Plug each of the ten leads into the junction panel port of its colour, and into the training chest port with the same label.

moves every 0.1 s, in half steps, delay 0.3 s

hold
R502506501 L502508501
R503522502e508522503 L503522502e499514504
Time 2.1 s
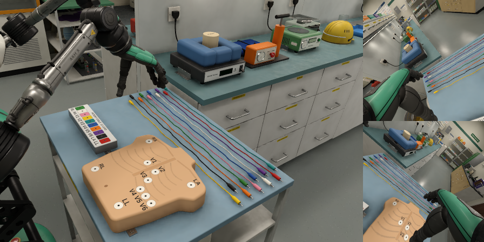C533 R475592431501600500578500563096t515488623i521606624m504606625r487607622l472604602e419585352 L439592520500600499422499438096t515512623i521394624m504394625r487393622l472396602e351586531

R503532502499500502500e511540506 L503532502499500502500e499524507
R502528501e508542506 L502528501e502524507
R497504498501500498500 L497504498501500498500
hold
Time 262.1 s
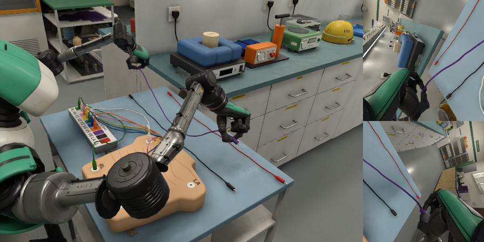C533 R540628421521591465576507565001t518535607i518558608m507545562r490543556l478542551e482603345 L453628546471588536415493448001t517465606i519442608m506455563r490457556l478458551e370618527

R421482448513492520500 L436484431476506495500e453502506
R422486449512492521500 L436486429474506494500
R427490449513492524500 L443490430472508493500
R431494449516490526500 L450494429469510491500
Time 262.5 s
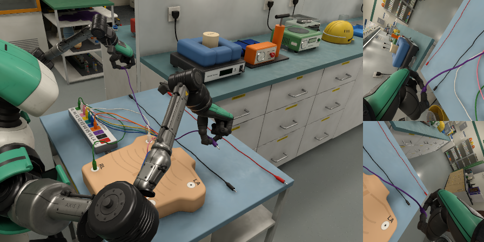C533 R526624412512596474571510570001t518535607i518558608m507545562r490543556l478542551e479606334 L442624533476594525412490454001t517465606i519442608m506455563r490457556l478458551e362618528

R441502452518488527500 L458498431469510491500
R453508455516488526500 L470502434469510491500
R463514462516490526500 L483508438467510491500
R473518469518490527500 L492514443467512491500
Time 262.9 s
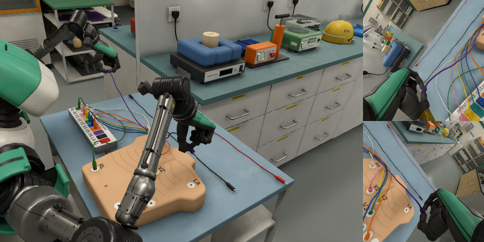C533 R510623401498599486564512576001t518535607i518558608m507545562r490543556l478542551e473613321 L430622517484598507408488462001t517465606i519442608m506455563r490457556l478458551e352620529

R483522472518488527500 L501516447467512491500
R490526475518488527500t501510495i502491495 L508518451467510491500e475510497
R493528477519488525500t500506497i501494497 L514522453467510491500
R497530479517490524500 L516522454467510491500
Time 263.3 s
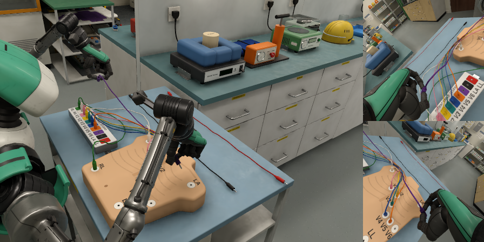C533 R501627393478598499554513583001t518535607i518558608m507545562r490543556l478542551e466623311 L427625502491598483404487474001t517465606i519442608m506455563r490457556l478458551e344624528

R499532479516490526500 L517524455469510491500
R500530482516488526500 L517524455469510490500
R498530481517488524500 L515524456469510490500
R495530482517490524500 L510522456469510490500
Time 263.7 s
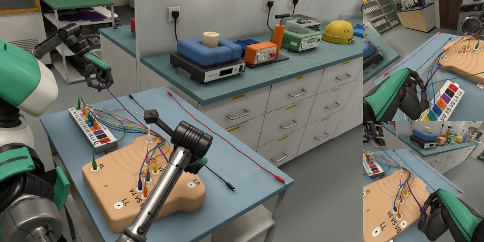C533 R500632389462592508545511588001t517535607i518558608m507545562r490543556l478542551e463627308 L430629492495593464402488483001t517465606i519442608m506455563r490457556l478458551e340626528

R488530488517490524500 L497522456471510491500
R480528495518490522500e489518495 L479522456471510491500
R473528500515490520500e487520494 L470534465474508490500
R466526506512492517500e487518496 L471554477479506492500
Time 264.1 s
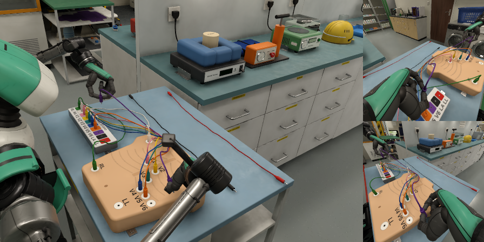C533 R498639385445582515536507593001t517535607i518558608m507545562r490543556l478542551e459631305 L433634481498583444401493493001t517465606i519442608m506455563r490457556l478458551e337630527

R466524510510494512500 L482566491485506495500
R466522510507496508500 L494570499488504497500t502491496i501509495
R469522509504498506500 L505564504492502498500t502490495i501510494
R469518509502498505500 L511552510496502500500t501488493i501512493
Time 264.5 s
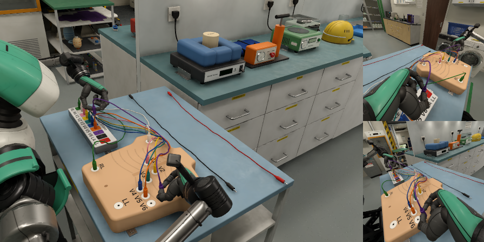C533 R490645387432571519528501596001t517535607i518558608m507545562r490543556l478542551e456635303 L427644474500571430400499500001t517465606i519442608m506455563r490457556l478458551e322630522

R477512507 L510534507t501487493i502513493
R490506502 L502514501500500500500
L498502499
Lt502486492i503513492
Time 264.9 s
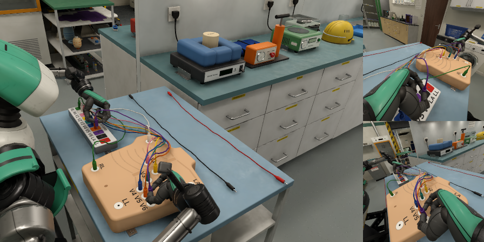C533 R485649388430568520527500596001t517535607i518558608m507545562r490543556l478542551e453637302 L429655475499568427400500501001t518465606i518442608m506455563r490457556l478458551e321631522

hold
hold
L499500502
R500502500503500499500 L498502504497500496500
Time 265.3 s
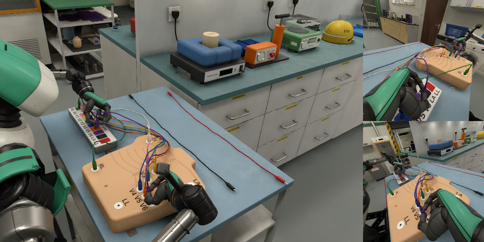C533 R484649388430568520527500596001t517535607i518558608m507545562r490543556l478542551e452637301 L429656475499568427400500501001t518465607i518443608m507455562r490457556l478458551e322631522

R502506501506498501500 L499506506496500494500
R502508501506498501500 L499510506496500494500
R502510501 L500512504
L499508502499498497500
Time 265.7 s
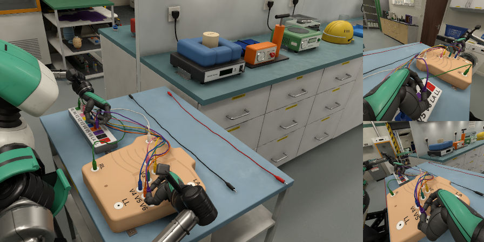C533 R484650388430568520527499596001t517535607i518558608m507545562r490543556l478542551e452638301 L429656476500568426400501501001t518465607i518443608m507455562r490457556l478458551e321631522

R498502499
hold
hold
hold
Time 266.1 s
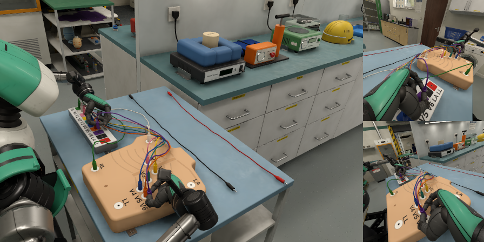C533 R484651389429567521526497596001t517535607i518558608m507545562r490543556l478542551e452638301 L429658477502567426400504501001t518465607i518443608m507455562r490457556l478458551e320631521

L499502497497500501500
R500500500
R500502500
R500504500 L498502499
L498504499
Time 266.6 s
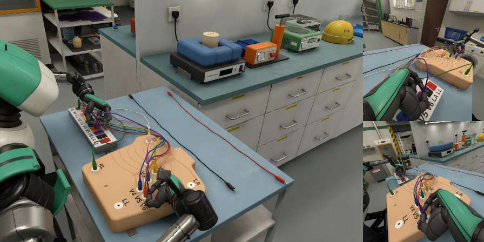C533 R484652388429567521526497596001t517535607i518558608m507545562r490543556l478542551e452638301 L429658476502566425400503501001t518465607i518443608m507455562r490457556l478458551e320631521

R500502500
R500502500 L500504500
R501502498
R503502499 L499504497
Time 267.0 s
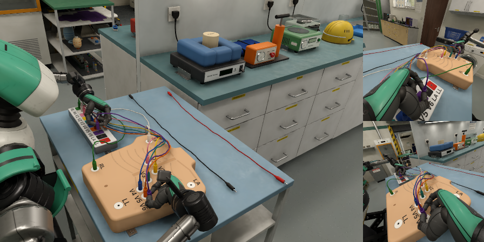C533 R484652388429567521526497596001t517535607i518558608m507545562r490543556l478542551e452638301 L429658476502566425400503501001t518465607i518443608m507455562r490457556l478458551e320631521

R503502499 L499504497
R503502499 L500504500
R504502497 L500504500
R504502497
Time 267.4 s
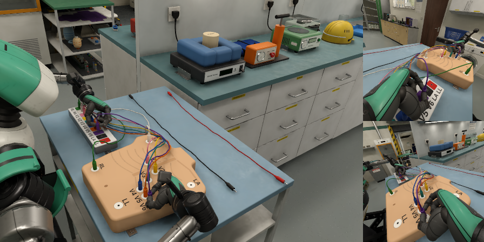C533 R485653388429567521526497596001t517535607i518557608m507545562r490543556l478542551e452638301 L429659476502566425400504501001t518465607i518443608m507455562r490457556l478458551e320631521

R503502499t500508496i501493496
Rt501509495i502491495
Rt501511494i502490494
Rt501512493i503489493
